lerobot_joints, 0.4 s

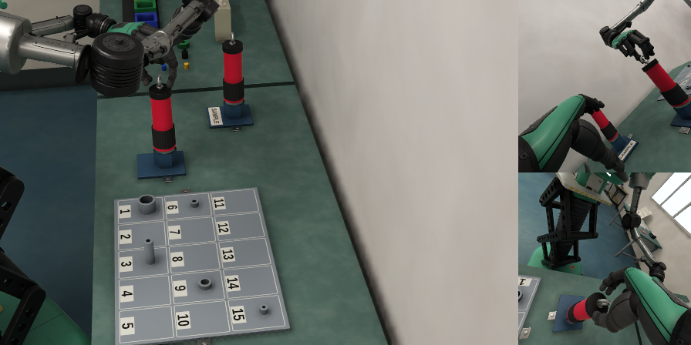R joints 74 53 -75 83 116 -90 -92, 448 -221 231, -1 0 -100, -50 86 0, 39, tips 15 20 125, 24 74 125, 6 74 125, -10 40 66, -21 39 59. L joints 30 7 -16 64 95 -57 -86, 571 -13 156, 26 -66 -70, -26 65 -71, 96, tips 15 12 123, 21 -106 124, 4 -106 125, -12 -107 122, -28 -104 102. Torso joints 341. Base. Camera -525 -1660 1184, 54 61 -58, 75 -67 0
{"right_j1.pos": 73.6, "right_j2.pos": 52.6, "right_j3.pos": -74.9, "right_j4.pos": 82.8, "right_j5.pos": 116.0, "right_j6.pos": -90.2, "right_j7.pos": -91.7, "right_grip.pos": 41, "right_thumb_x.pos": 15.2, "right_thumb_y.pos": 20.0, "right_thumb_z.pos": 124.7, "right_index_x.pos": 23.6, "right_index_y.pos": 73.9, "right_index_z.pos": 125.5, "right_middle_x.pos": 5.8, "right_middle_y.pos": 74.0, "right_middle_z.pos": 125.2, "right_ring_x.pos": -9.6, "right_ring_y.pos": 39.9, "right_ring_z.pos": 65.9, "right_little_x.pos": -21.1, "right_little_y.pos": 39.3, "right_little_z.pos": 59.3, "left_j1.pos": 30.2, "left_j2.pos": 6.6, "left_j3.pos": -16.1, "left_j4.pos": 63.6, "left_j5.pos": 94.6, "left_j6.pos": -57.1, "left_j7.pos": -85.9, "left_grip.pos": 100, "left_thumb_x.pos": 15.1, "left_thumb_y.pos": 12.0, "left_thumb_z.pos": 123.1, "left_index_x.pos": 21.1, "left_index_y.pos": -105.7, "left_index_z.pos": 124.2, "left_middle_x.pos": 4.0, "left_middle_y.pos": -106.2, "left_middle_z.pos": 125.3, "left_ring_x.pos": -12.5, "left_ring_y.pos": -106.9, "left_ring_z.pos": 121.5, "left_little_x.pos": -28.1, "left_little_y.pos": -104.4, "left_little_z.pos": 102.2, "t1.pos": 340.8, "forward.pos": 0.0, "left.pos": 0.0, "turn_left.pos": 0.0}

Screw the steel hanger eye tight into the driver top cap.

{"right_j1.pos": 73.6, "right_j2.pos": 52.4, "right_j3.pos": -75.0, "right_j4.pos": 82.7, "right_j5.pos": 115.8, "right_j6.pos": -90.1, "right_j7.pos": -91.6, "right_grip.pos": 26, "right_thumb_x.pos": 15.2, "right_thumb_y.pos": 29.0, "right_thumb_z.pos": 124.7, "right_index_x.pos": 23.6, "right_index_y.pos": 65.4, "right_index_z.pos": 125.5, "right_middle_x.pos": 5.8, "right_middle_y.pos": 66.0, "right_middle_z.pos": 125.2, "right_ring_x.pos": -9.6, "right_ring_y.pos": 39.8, "right_ring_z.pos": 65.9, "right_little_x.pos": -20.8, "right_little_y.pos": 39.3, "right_little_z.pos": 58.8, "left_j1.pos": 30.2, "left_j2.pos": 6.6, "left_j3.pos": -16.1, "left_j4.pos": 63.6, "left_j5.pos": 94.7, "left_j6.pos": -57.1, "left_j7.pos": -86.0, "left_grip.pos": 100, "left_thumb_x.pos": 15.1, "left_thumb_y.pos": 12.0, "left_thumb_z.pos": 123.1, "left_index_x.pos": 21.1, "left_index_y.pos": -105.7, "left_index_z.pos": 124.2, "left_middle_x.pos": 4.0, "left_middle_y.pos": -106.2, "left_middle_z.pos": 125.3, "left_ring_x.pos": -12.5, "left_ring_y.pos": -106.9, "left_ring_z.pos": 121.5, "left_little_x.pos": -28.1, "left_little_y.pos": -104.4, "left_little_z.pos": 102.2, "t1.pos": 340.8, "forward.pos": 0.0, "left.pos": 0.0, "turn_left.pos": 0.0}
